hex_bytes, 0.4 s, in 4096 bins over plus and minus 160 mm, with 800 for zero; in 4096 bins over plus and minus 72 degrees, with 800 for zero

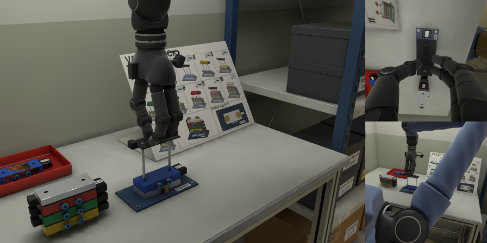R -62 279 668, -1 100 1, 63 1 -77, 22, tips 0 -22 176, 15 22 178, -15 23 177. Base. Camera 427, 0 36 93, 100 0 0

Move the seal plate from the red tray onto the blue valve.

7FE800A3B800800800F41800800800800800800800800800800800800
